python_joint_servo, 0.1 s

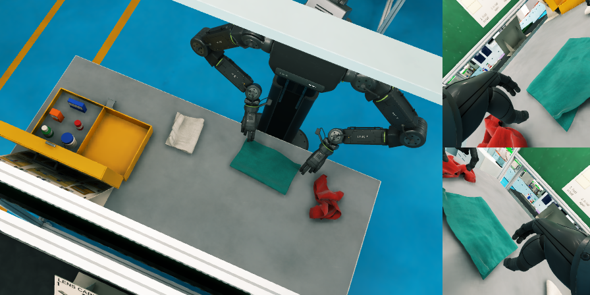R joints -9 49 -70 125 -46 -56 80, 246 -104 107, 23 7 -97, 92 30 24, 40, tips 12 13 105, 20 66 105, 5 66 105, -8 34 56, -18 33 50. L joints 16 64 -89 123 -44 -50 99, 288 179 106, 23 -9 -97, -91 33 -25, 40, tips 12 -13 104, 20 -65 105, 6 -66 105, -8 -34 55, -18 -33 50. Torso joints 916. Base. Camera 1051 -12 1894, -36 -10 -93, -40 92 6
right.servo_j([-0.149, 0.852, -1.224, 2.175, -0.796, -0.973, 1.401])
right.gripper.move(0.040)
right.move_thumb(0.012, 0.013, 0.105)
right.move_index(0.020, 0.066, 0.105)
right.move_middle(0.005, 0.066, 0.105)
right.move_ring(-0.008, 0.034, 0.056)
right.move_little(-0.018, 0.033, 0.050)
left.servo_j([0.272, 1.113, -1.559, 2.146, -0.761, -0.869, 1.719])
left.gripper.move(0.040)
left.move_thumb(0.012, -0.013, 0.104)
left.move_index(0.020, -0.065, 0.105)
left.move_middle(0.006, -0.066, 0.105)
left.move_ring(-0.008, -0.034, 0.055)
left.move_little(-0.018, -0.033, 0.050)
torso.move(0.916)
base.move(0.000, 0.000, 0.000)

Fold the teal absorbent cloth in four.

right.servo_j([-0.138, 0.845, -1.231, 2.174, -0.780, -0.972, 1.374])
right.move_thumb(0.013, 0.013, 0.105)
right.move_index(0.020, 0.065, 0.105)
right.move_ring(-0.008, 0.034, 0.055)
left.servo_j([0.287, 1.116, -1.561, 2.143, -0.739, -0.845, 1.702])
left.move_ring(-0.008, -0.034, 0.056)
left.move_little(-0.017, -0.033, 0.050)
